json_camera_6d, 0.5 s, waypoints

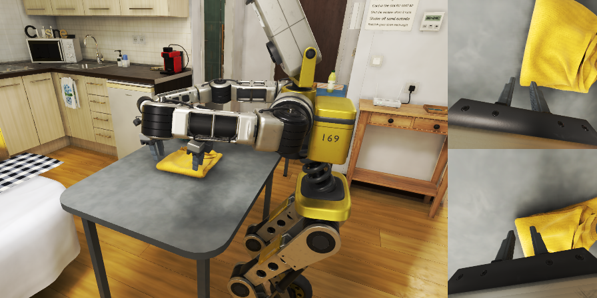R -260 25 1097, 11 88 46, 37 -47 80, 31. L -98 58 1029, -14 82 56, 38 -48 79, 31. Base. Camera 545, 2 -91 -41
{"right": {"position": [-0.260, 0.025, 1.097], "rotation": [-0.923, -0.080, 0.375, 0.367, -0.468, 0.804], "gripper": 0.031}, "left": {"position": [-0.098, 0.058, 1.029], "rotation": [-0.916, -0.322, 0.240, 0.376, -0.481, 0.792], "gripper": 0.031}, "base": [0.000, 0.000, 0.000]}

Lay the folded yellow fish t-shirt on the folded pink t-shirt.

{"right": {"position": [-0.260, 0.031, 1.099], "rotation": [-0.923, -0.080, 0.376, 0.367, -0.476, 0.799], "gripper": 0.031}, "left": {"position": [-0.096, 0.061, 1.041], "rotation": [-0.915, -0.328, 0.235, 0.377, -0.489, 0.787], "gripper": 0.031}, "base": [0.000, 0.000, 0.000]}
